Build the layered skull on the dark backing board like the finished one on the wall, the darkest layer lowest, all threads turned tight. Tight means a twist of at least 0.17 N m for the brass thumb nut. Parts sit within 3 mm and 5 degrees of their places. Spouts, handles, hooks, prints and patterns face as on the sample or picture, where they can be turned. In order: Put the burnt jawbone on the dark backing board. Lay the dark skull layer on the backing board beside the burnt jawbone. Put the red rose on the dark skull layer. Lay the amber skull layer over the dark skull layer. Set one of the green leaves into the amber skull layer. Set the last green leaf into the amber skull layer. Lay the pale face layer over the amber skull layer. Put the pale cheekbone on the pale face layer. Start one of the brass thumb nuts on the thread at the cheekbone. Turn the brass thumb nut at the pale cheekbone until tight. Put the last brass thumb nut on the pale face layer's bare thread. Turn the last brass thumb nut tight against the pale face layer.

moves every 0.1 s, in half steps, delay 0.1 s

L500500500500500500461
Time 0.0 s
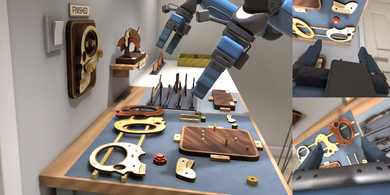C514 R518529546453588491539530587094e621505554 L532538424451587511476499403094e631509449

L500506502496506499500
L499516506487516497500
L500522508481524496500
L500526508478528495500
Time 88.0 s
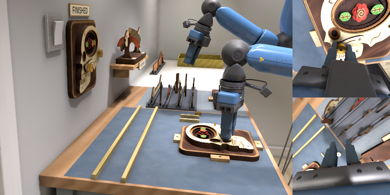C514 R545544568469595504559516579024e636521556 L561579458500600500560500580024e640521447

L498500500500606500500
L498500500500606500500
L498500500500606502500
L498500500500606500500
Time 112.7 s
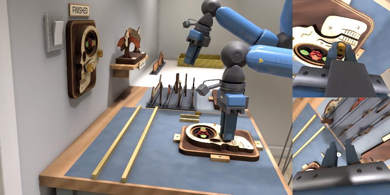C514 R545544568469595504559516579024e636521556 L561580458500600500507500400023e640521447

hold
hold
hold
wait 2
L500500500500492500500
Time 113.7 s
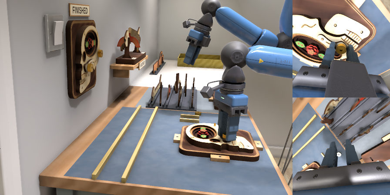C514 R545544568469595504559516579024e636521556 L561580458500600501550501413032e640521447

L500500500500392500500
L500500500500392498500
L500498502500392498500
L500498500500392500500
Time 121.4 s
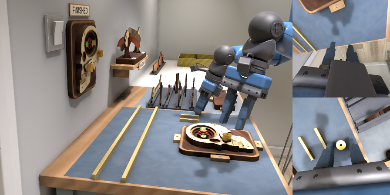C514 R554586540470594515543500590039e647521555 L553559424474596492573515434031e642520453

R499508502
R500502500
hold
hold
R500500500500498500481
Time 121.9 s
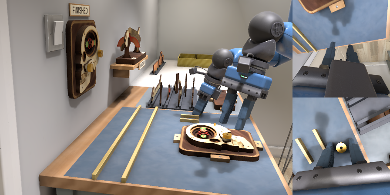C514 R553588540469594515543500590039e646521555 L553559424474596492573515434031e642520453

hold
hold
hold
hold
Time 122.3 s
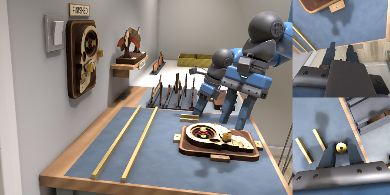C514 R553589540469594514542500591025e647521555 L553559424474596492573515434031e642520453

hold
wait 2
R502480489500498500505
R504462474500494500500
R506462441500486500500
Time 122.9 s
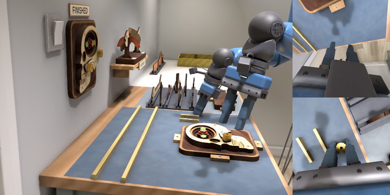C514 R553585538469594514541500591024e647521555 L553559424474596492573515434031e642520453

R509470409500476498500
R510476395500472498500
R509480391500472498500
R509482389498472500500
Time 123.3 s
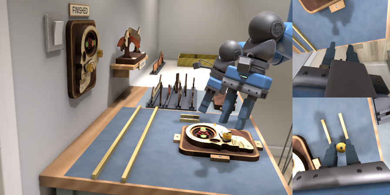C514 R555580522468594510527499596024e644521553 L553559424474596492573515434031e642520453

R511482390498472500500
R511484399500474500500
R510488411500476500500
R506500437498482500500
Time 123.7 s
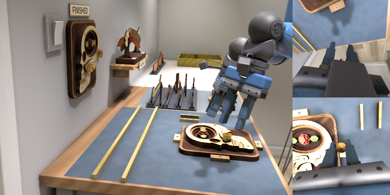C514 R557576498466594503506499600024e638521548 L553559424474596492573515434031e642520453

R502512465498490500500
R501510485
R501502496
hold
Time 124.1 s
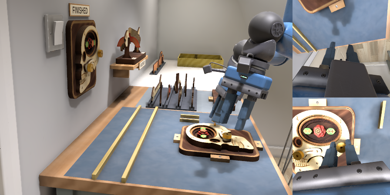C514 R558577488466594500497499600024e636520544 L553559424474596492573515434031e642520453

hold
R500502500
R500504500
R500506500
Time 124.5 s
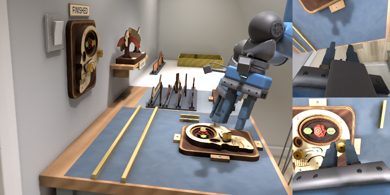C514 R558577488466594499497500600024e636520544 L553559424474596492573515434031e642520453

R500508500
R500508500
R500508502
hold
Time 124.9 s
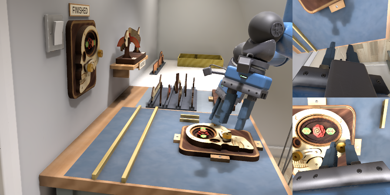C514 R558579488466594499497500600023e636520544 L553559424474596492573515434031e642520453

hold
hold
R498502500500500500511
hold
hold
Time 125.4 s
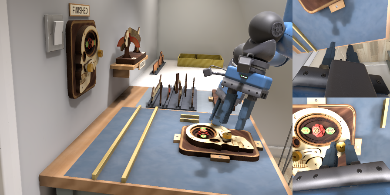C514 R558580488466594499497500600023e636520544 L553559424474596492573515434031e642520453

hold
hold
hold
hold
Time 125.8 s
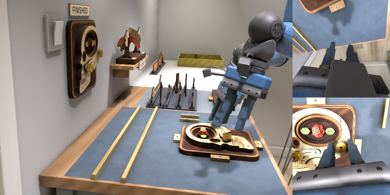C514 R558580488466594499497500600034e636520544 L552559424474596492573515434031e642520453

hold
hold
R502500500501500487500
R502500501500500473500
R502500500501500469500
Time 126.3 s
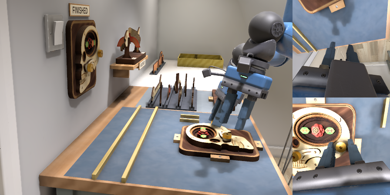C514 R558580488472596500497500600034e632519542 L553559424474596492573515434031e642520453

R504500499501500469500
R504498499501500469500
R504498501500500473500
R502498500501500485500
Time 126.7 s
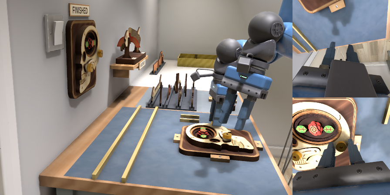C514 R559580488493600500497500600034e626517538 L552559424474596492573515434031e642520453

hold
hold
hold
R500500500500500500486
hold
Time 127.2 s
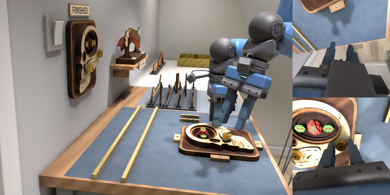C514 R559580488500600500497500600034e623516536 L553559424474596492573515434031e642520453

hold
hold
hold
hold
R502500501500522500500
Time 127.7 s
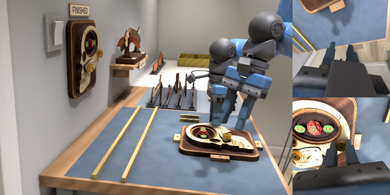C514 R559580488500600500497500600023e623516536 L553559424474596492573515434031e642520453

R502500501500564500500
R502500501500592500500
R502500500500600500500
R502500500500600500500
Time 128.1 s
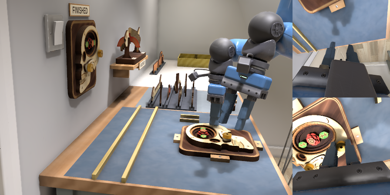C514 R559580488500600500555500583023e623516536 L552559424474596492573515434031e642520453

R502500500498600500500
R502500501498602500500
R502500501500602498500
R502500501500600498500
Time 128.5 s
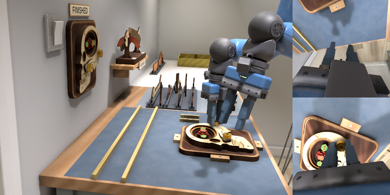C514 R559580488499600500595501530023e623516537 L552559424474596492573515434031e642520453

R502500500500600500500
R502500500500602500500
R502500500500602500500
R502500501500600500500
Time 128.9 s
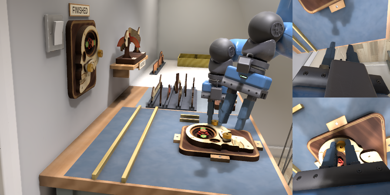C514 R559580488500600500589500455023e623516536 L552559424474596492573515434031e642520453

R502500501500600500500
R502500501500602500500
R502500501500602500500
R502500500500602500500
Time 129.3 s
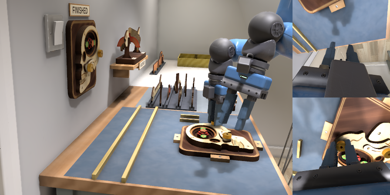C514 R559580488500600500532500405023e623516536 L552559424474596492573515434031e642520453

R502500500500600500500
R502500501498600500500
R502500501500602500500
R502498501500602500500
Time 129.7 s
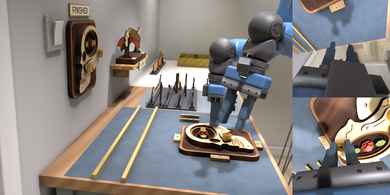C514 R559580488500600500456500410023e623516537 L552559424474596492573515434031e642520453

R502498501500600500500
R502498501500600500500
R502498500500602500500
R502498500500602500500
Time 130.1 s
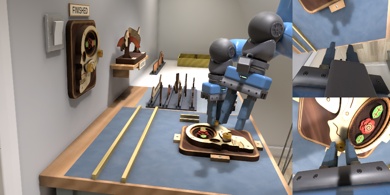C514 R559580488500600500406500467023e623516536 L552559424474596492573515434031e642520453

R502498501500600500500
R502498501500600500500
R502498501500602500500
R502498501500580500500
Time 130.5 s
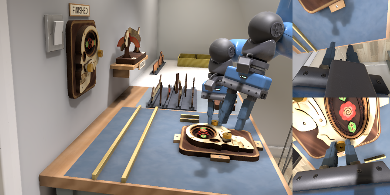C514 R559580488500600500409500542023e623516536 L552559424474596492573515434031e642520453

R502498501500536500500
R502498501500508500500
hold
hold
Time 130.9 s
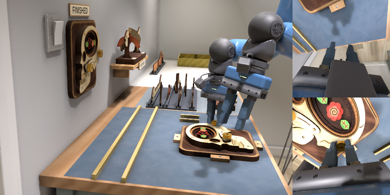C514 R559580488500600500424500565023e623516536 L552559424474596492573515434031e642520453

R502498501500500500510
R502498501500500500509
hold
R500498500
R500498500500474500500
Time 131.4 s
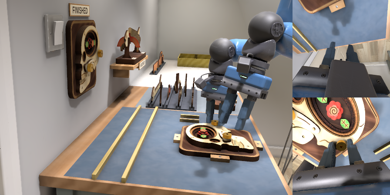C514 R559580488500600500424500565032e623516537 L553559424474596492573515434031e642520453

R498500499500430500500
R500500500500400500500
R500500500500392500500
R500500500500392500500
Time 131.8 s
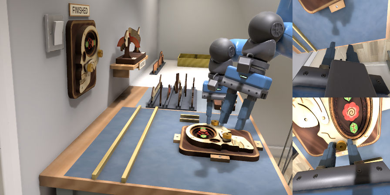C514 R559580488500600500400500504032e623516537 L553559424474596492573515434031e642520453

R500498500500392500500
R500498500500392500500
R500500500500392500500
R500500500500392500500
